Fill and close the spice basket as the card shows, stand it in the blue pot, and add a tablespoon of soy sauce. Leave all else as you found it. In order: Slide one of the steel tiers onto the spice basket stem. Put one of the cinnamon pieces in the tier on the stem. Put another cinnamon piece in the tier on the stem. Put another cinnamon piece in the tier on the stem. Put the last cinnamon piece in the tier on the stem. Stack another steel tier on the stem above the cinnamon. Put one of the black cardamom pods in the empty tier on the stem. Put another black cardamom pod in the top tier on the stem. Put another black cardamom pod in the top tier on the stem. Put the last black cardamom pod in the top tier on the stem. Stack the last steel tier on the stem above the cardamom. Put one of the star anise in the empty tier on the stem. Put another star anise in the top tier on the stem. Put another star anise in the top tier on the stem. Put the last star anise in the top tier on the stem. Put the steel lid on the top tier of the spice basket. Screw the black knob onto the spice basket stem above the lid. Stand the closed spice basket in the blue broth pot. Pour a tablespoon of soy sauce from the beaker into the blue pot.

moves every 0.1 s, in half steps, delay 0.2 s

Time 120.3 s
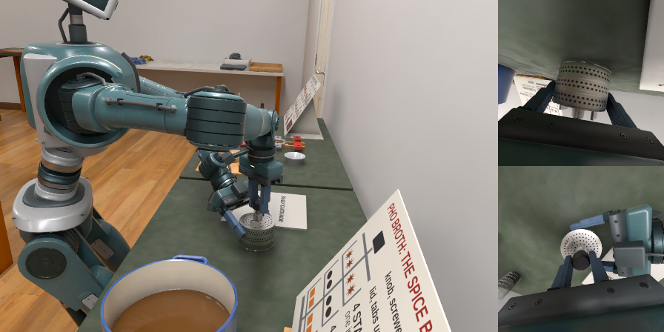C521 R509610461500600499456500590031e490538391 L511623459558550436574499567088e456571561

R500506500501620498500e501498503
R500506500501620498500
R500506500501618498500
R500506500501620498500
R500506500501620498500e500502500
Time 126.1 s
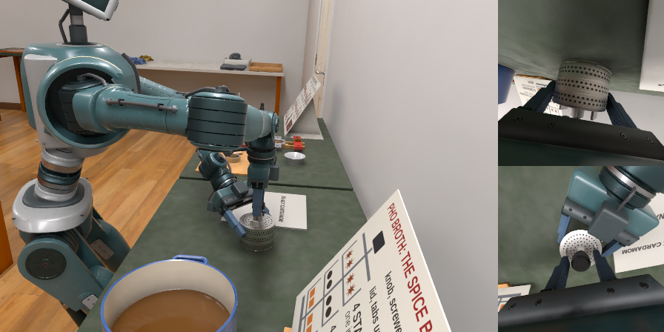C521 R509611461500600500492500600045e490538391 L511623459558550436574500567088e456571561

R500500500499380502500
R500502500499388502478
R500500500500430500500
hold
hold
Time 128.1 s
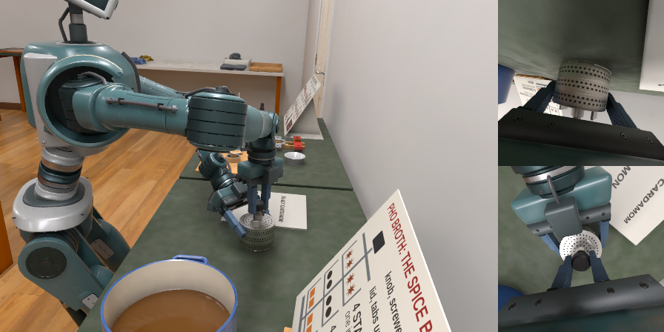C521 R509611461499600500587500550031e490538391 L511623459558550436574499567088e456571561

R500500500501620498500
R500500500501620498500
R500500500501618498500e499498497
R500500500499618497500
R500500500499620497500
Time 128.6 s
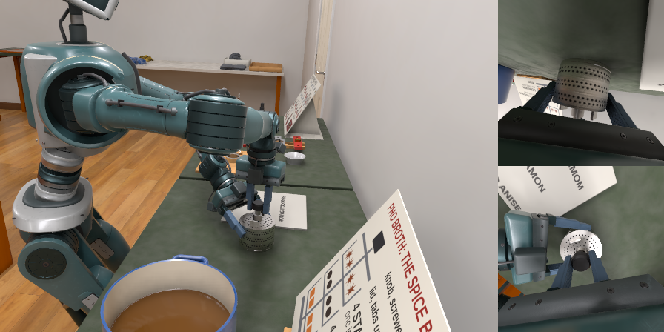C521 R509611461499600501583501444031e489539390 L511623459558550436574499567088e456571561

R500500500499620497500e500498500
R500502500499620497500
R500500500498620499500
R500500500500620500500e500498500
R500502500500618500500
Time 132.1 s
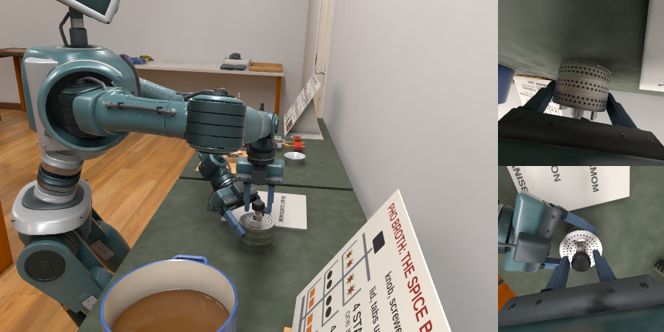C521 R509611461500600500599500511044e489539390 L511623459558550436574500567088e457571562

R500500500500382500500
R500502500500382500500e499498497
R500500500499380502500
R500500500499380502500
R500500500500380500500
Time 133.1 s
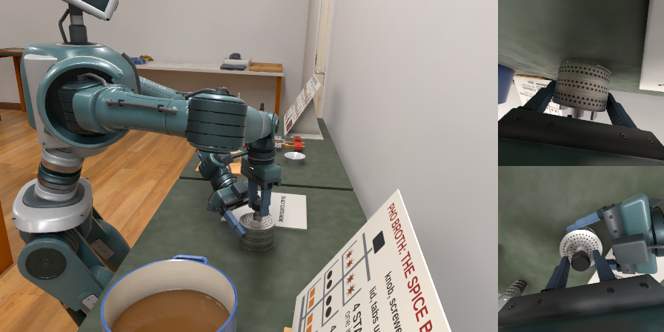C521 R509611461500600500431500573044e490539391 L511623459558550436574499567088e456571561

R500500500500474500500
hold
hold
hold
R500500500500508500500
R500500500500548500500e500492500
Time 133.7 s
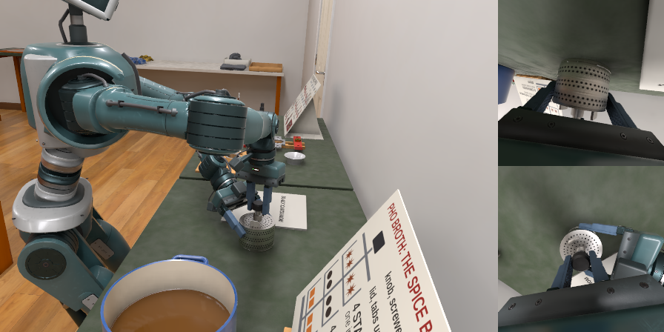C521 R509611461500600500412500548031e489539391 L511623459558550436574499567088e456571561

R500500500500594500500
R500500500501616498500
R500500500501618498500
R500500500501618498500e500496504
R500500500501620498500
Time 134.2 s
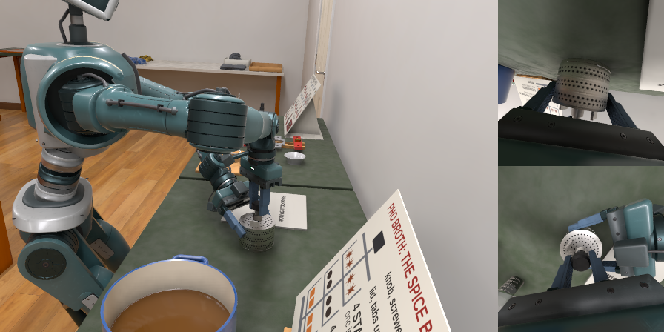C521 R509611461500600500462500593031e489539391 L511623459558550436574499567088e456571561

R499500502499620497500
R499500502500620500500
R500500500501620498500e500498500
R500500500501620498500
R500500500501618498500
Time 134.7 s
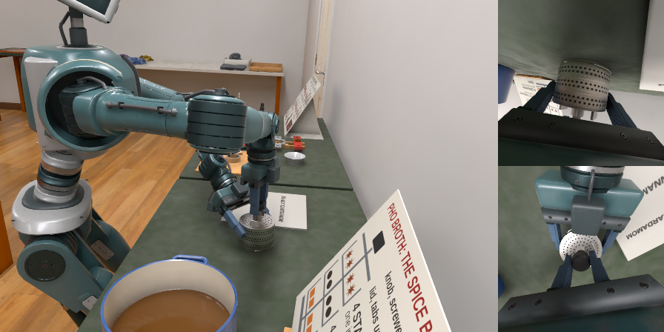C521 R509611461499600500566500575031e489539391 L511623459558550436574500567088e457571562

R500500500501618498500e499498497
R502500501499620497500
R502500501499620497500
R502500501501620498500
R502500501501620498500e499494502
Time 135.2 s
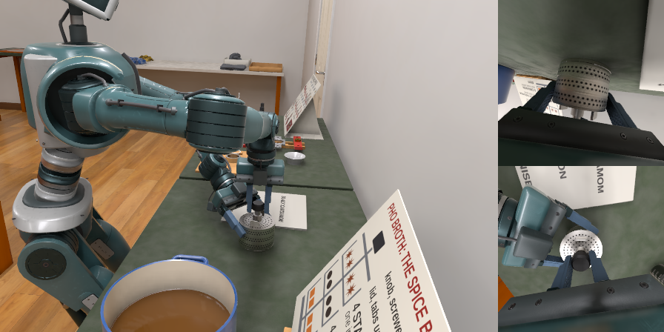C521 R509611461499600500597501475031e489539391 L511623459558550436574499567088e456571561

R502500501499620497500
R502500501499618497500
R500500500499618497500
R500500500499620497500
R500500500498620499500e502496501
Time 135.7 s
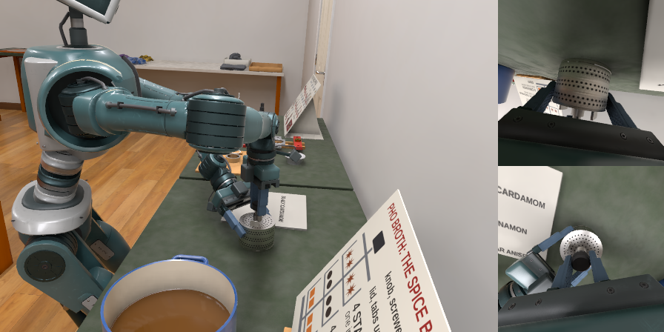C521 R509611461499600501522501402031e489539390 L511623459558550436574500567088e457571562

R501500498498620499500
R501500498498620499500
R500500500498620499500e502498505
R500500500498618499500
R500500500500610500500
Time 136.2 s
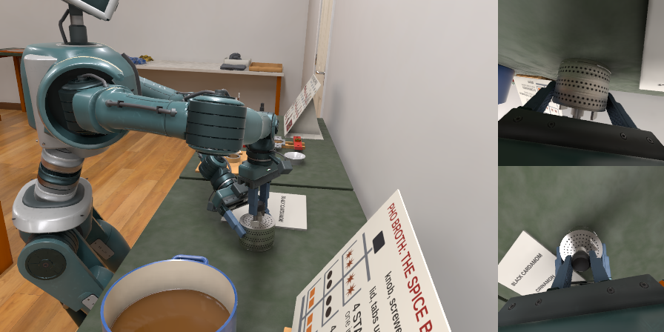C521 R509611461500600501422500437031e489539391 L511623459558550436574499567088e457571562

R500500500500570500500
R500500500500528500500
hold
hold
hold
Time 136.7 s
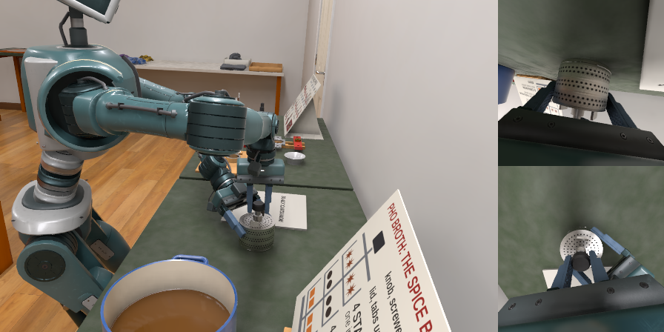C521 R509611461500600500400500497031e489540391 L511623459558550436574500567087e457571562

hold
R501500498500498500513
hold
hold
hold
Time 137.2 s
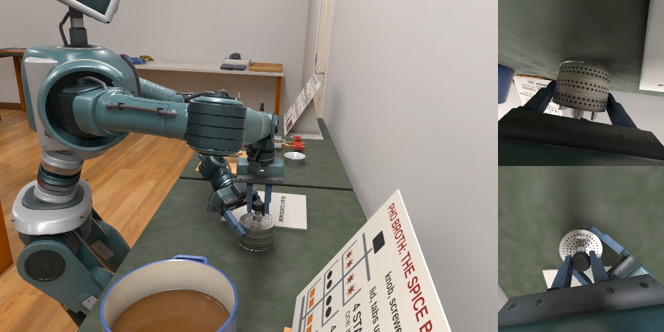C521 R509611461500600500400500496038e489540390 L511623459558550436574500567088e457571562

R500500500500474500500
R500500500500428500500e501494503
R500500500500394500500
R499500502500382500500
R499502502500380500500
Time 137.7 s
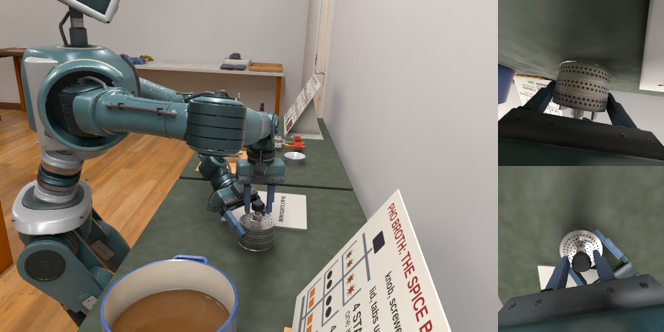C521 R509611460500600500407500463044e489539391 L511623459558550436574500567088e457571562

R500500500500380500500e500496500
R500500500499380502500
R500500500499382502500
R500502500500382500500
R500500500500380500500
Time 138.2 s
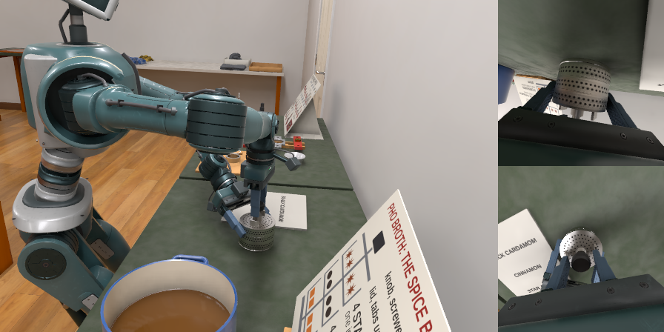C521 R509611461500600500492500400044e490539391 L511623459558550436574499567088e456571561

R498498499500380500500e500494504
R500500500500380500500
R500500500500380500500
R500500500499382502500 L500500500500500500500
R500500500499382502500e501498503
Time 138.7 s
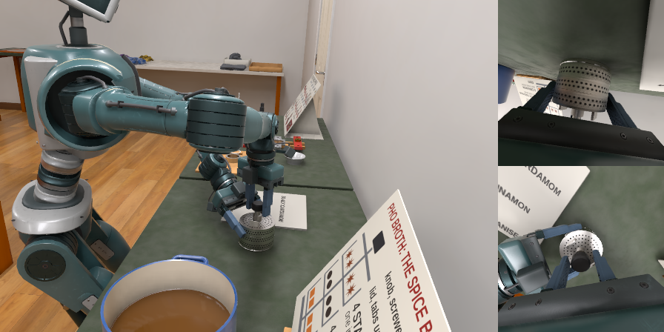C521 R509611461500600501586500448044e489539390 L511623459558550436574500567088e457571562

R500500500500380500500
R500500500500380500500
R500500500499380502500e503494503
R500500500499380502500
R500500500500382500500
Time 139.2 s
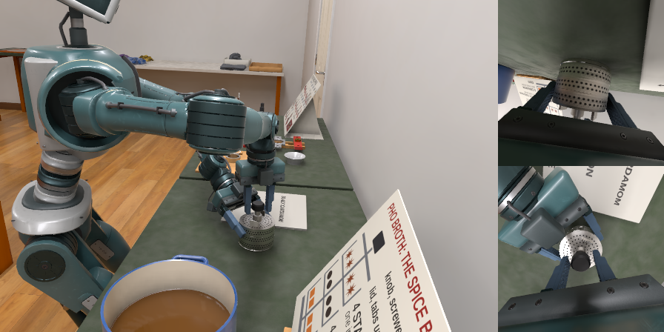C521 R509612461500600500585500553044e490539391 L511623459558550436574500567088e456571562

R500500500500382500500
R500500500500380500500
R500500500499380502500e500498500
R500500500499380502500
R500498500500380500500
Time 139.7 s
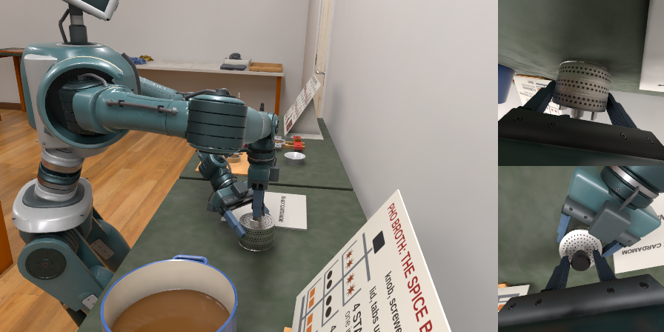C521 R509612461500600500490500599044e490539391 L511623459558550436574500567088e456571561

R500500500500382500500e499496497
R500500500500408500478
R500500500498454499500
hold
hold
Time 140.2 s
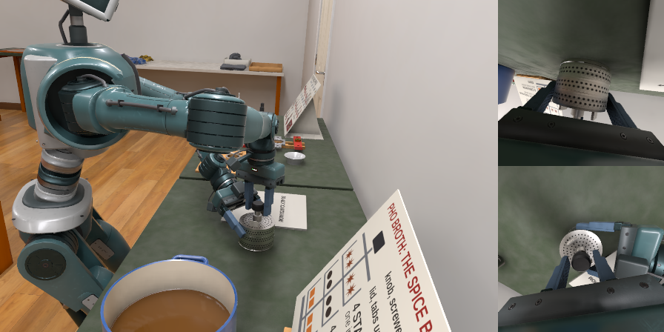C521 R509611461500600500413500549035e490538391 L511623459558550436574500567088e456571561

hold
R500500500500500500500
R500500500500526500500
R500500500500574500500
R500500500500608500500e501498503
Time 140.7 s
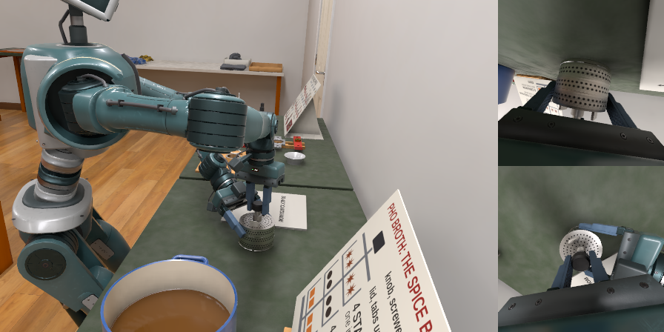C521 R509611461500600500416500554030e490539391 L511623459558550436574500567088e456571561

R500500500500618500500
R500500500501618498500
R500500500501618498500
R500500500501620498500e499496497
R500500500501620498500
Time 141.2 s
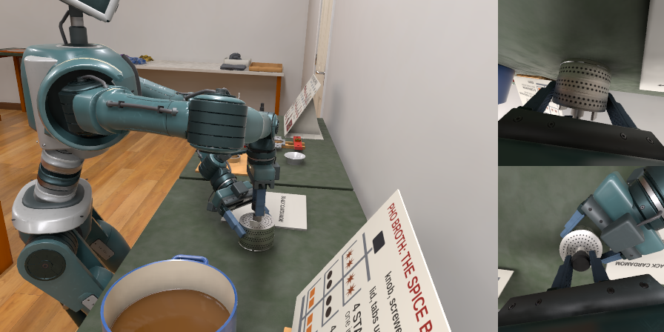C521 R509611461499600500504500600030e490539391 L511623459558550436574500567088e456571562

R500500500501618498500
R500500500501620498500e499500502
R502500501501620498500
R502500501499618497500
R502500501499620497500
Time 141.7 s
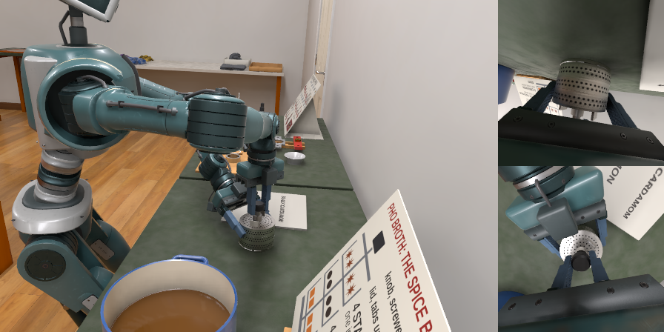C521 R509611461499600500591501540030e489539391 L511623459558550436574500567088e457571562

R502500501499620497500e501496503
R502502501500620496500
R502502501500620496500
R500502500499620497500
R500502500499618497500e501494503
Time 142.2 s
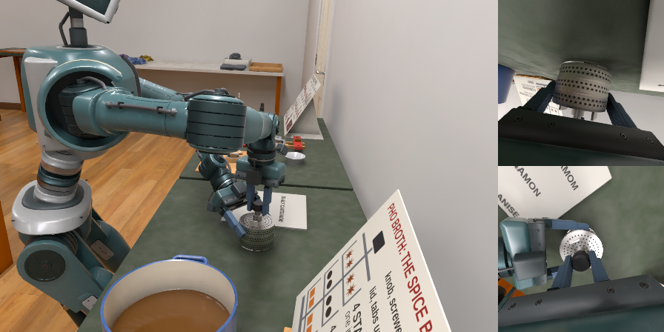C521 R509611461499600501577501436030e489539390 L511623459558550436574500567088e457571562

R500502500499618497500
R500502500499620497500
R501502498499620497500
R501502498498620499500e503496503
R500502500498620499500
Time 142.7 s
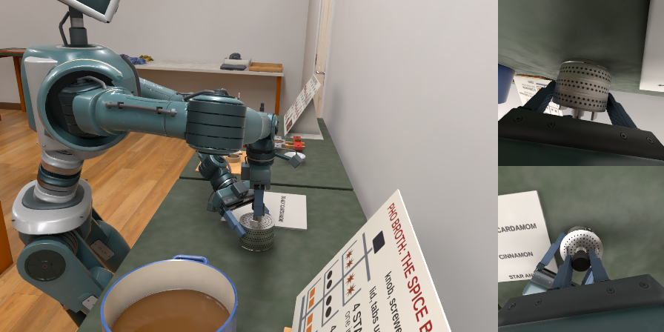C521 R509612461500600501478501402030e489539390 L511623459558550436574500567088e457571562

R500502500500620500500
R500502500500618500500
R500502500500620500500e500500500
R501502498501594498500
R500502500500546500500
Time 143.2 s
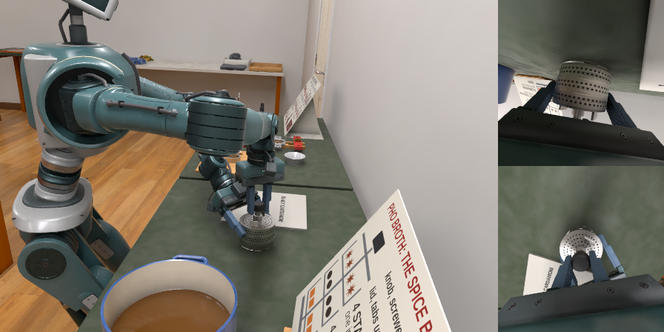C521 R509612461500600500403500476030e490539391 L511623459558550436574500567088e456571561

hold
hold
R500502500500500500514
hold
hold
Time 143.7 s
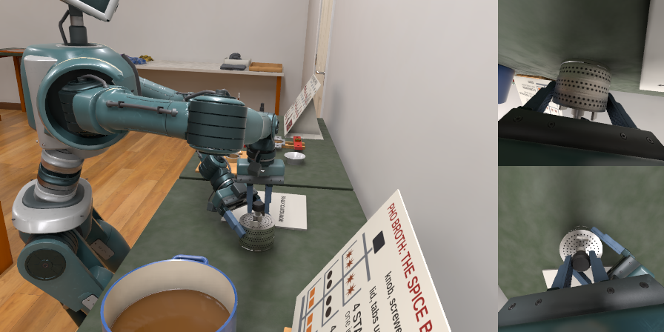C521 R509612461500600500400500496034e490539391 L511623459558550436574500567088e456571561

hold
R500498500500492500500
R500498500500452500500
R500500500500410500500
R500500500500388500500e499496497
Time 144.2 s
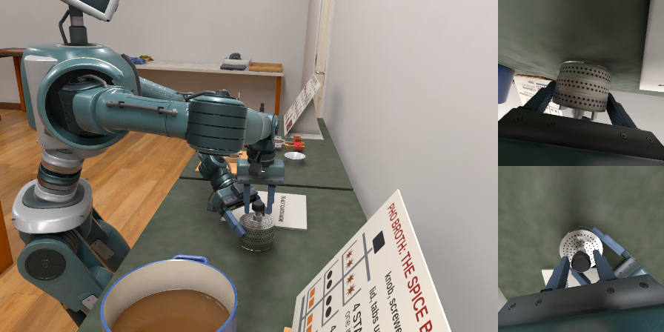C521 R509612461500600500402500482044e490539391 L511623459558550436574500567088e456571562

R500500500500384500500
R500500500500384500500
R500500500500384500500
R500500500500384500500e499496497
R500500500498384499500
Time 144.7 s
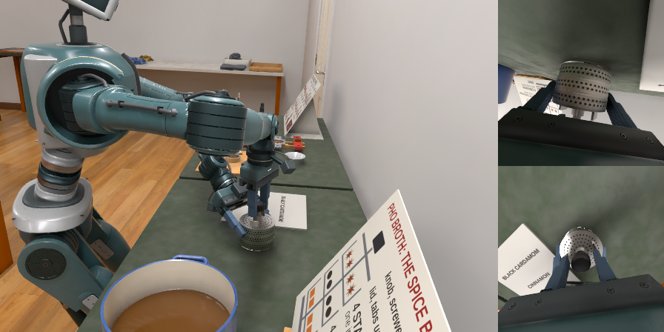C521 R509612461500600501467501405044e489540390 L511623459558550436574500567088e456571561

R500500500498386499500
R500500500499386502500
R500500500499384502500e499496497
R500500500499384502500
R500500500500384500500
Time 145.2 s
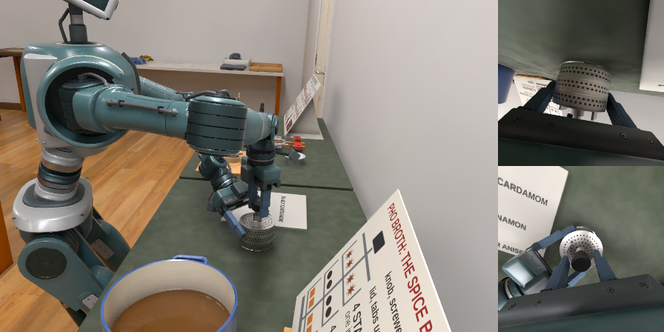C521 R509612461500600500567500426044e490539391 L511623459558550436574500567088e456571561

R500500500500384500500
R500500500499384502500e500494500
R500500500499384502500
R500500500499386502500
R500500500500384500500
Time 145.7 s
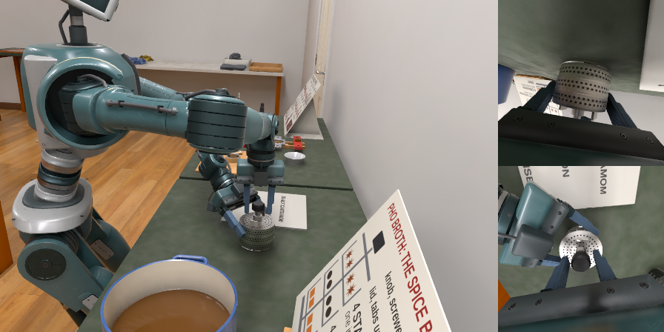C521 R509612461500600500597500524044e490539391 L511623459558550436574500567088e456571562

R500500500500384500500
R500500500499384502500e501496503
R500500500499384502500
R500500500500386500500
R498500499500386500500
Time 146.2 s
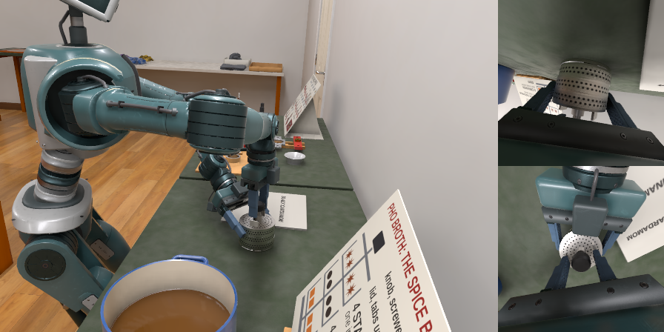C521 R509612461500600500525500597044e490539391 L511623459558550436574500567088e456571562

R500500500499392502478e501496503
R500500500499432502500
R500498500500474500500
R500500500
hold
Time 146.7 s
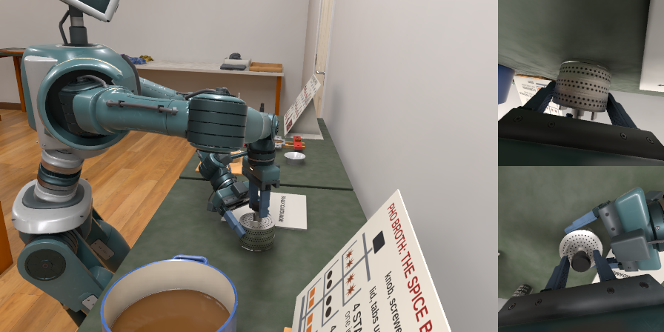C521 R509612461500600500454500589044e490539391 L511623459558550436574500567088e456571562

hold
hold
hold
R500500500500508500500
R500500500500548500500
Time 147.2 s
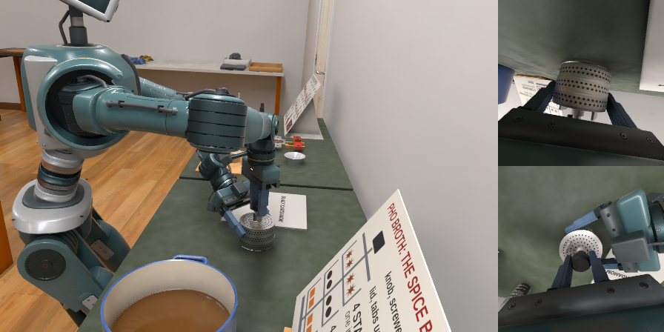C521 R509612461500600500454500589031e490539391 L511623459558550436574500567088e456571562

R500500500500592500500
R500500500501612498500e499496497
R500500500501616498500
R500500500501616498500
R500500500501616498500
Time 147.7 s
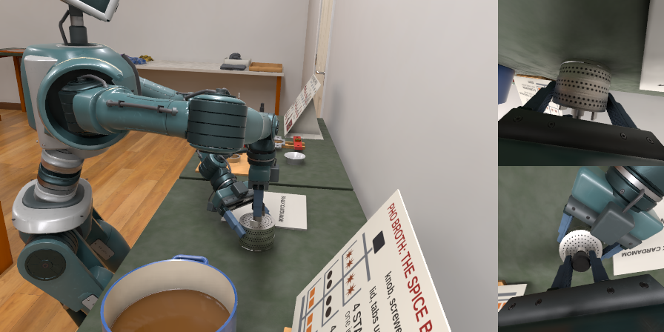C521 R509612461500600500529500596031e490539391 L511623459558550436574500567088e456571561

R500500500501616498500e498498499
R500500500501616498500
R500500500501614498500
R500500500501616498500e500498500
R500500500499616497500
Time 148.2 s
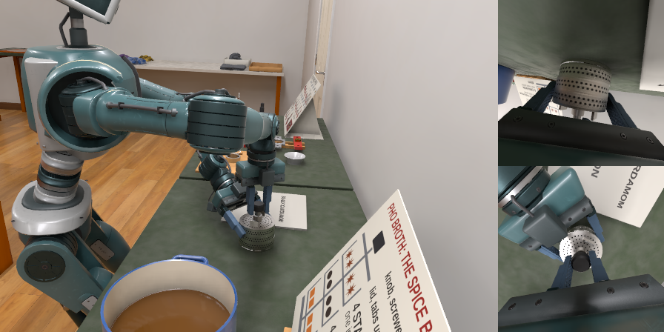C521 R509612461499600500598501520031e489539391 L511623459558550436574499567088e457571562

R500500500499616497500
R500500500501616498500
R500500500501616498500e499496497
R500500500499618497500
R500500500499618497500
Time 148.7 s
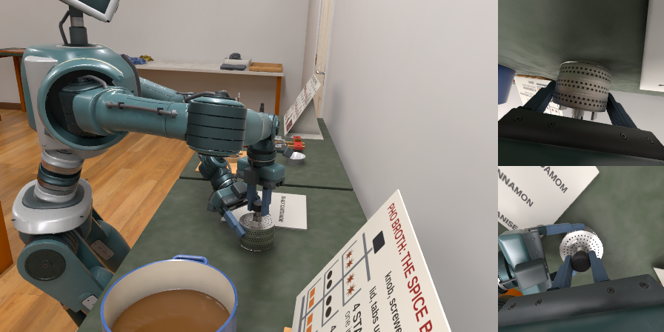C521 R509612461499600501565501424031e489539390 L511623459558550435575499567088e456571562

R500500500499618497500
R500500500500618500500e500496500
R500500500500618500500
R500500500500618500500
R500500500500620500500
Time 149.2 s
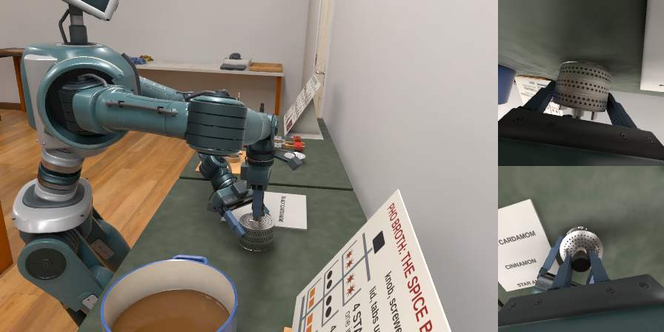C521 R509612461500600500465500406031e489539391 L510623459558550435575500566088e456571561

R500500500501620498500e501498503
R500500500501620498500
R500500500500612500500
R500500500500572500500
R502500501501530498500
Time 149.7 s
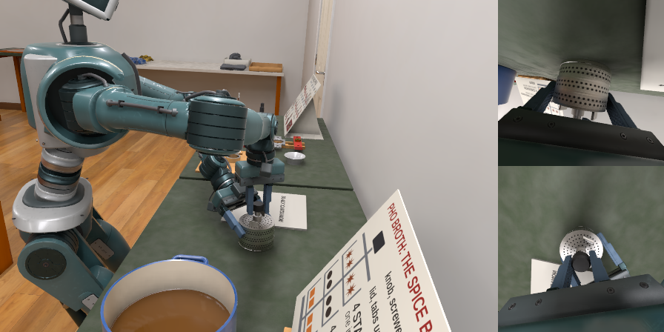C521 R509612461500600500401500484032e490540391 L510623459557550435575500566088e456570561

hold
hold
R500500500500502500513
hold
hold
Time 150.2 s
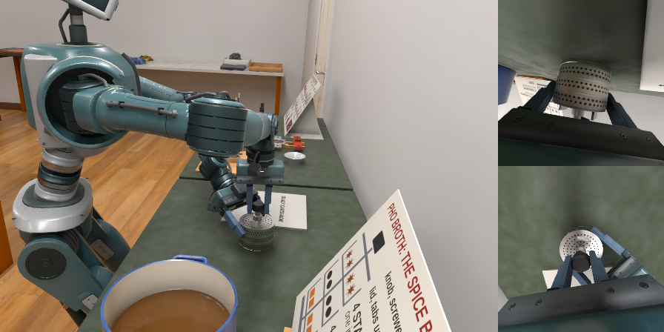C521 R509612461500600500400500496031e490540391 L511623459558550435575500566088e456571561

hold
R500500500500492500500
R500500500500452500500e499494497
R500500500500408500500
R500500500499386502500
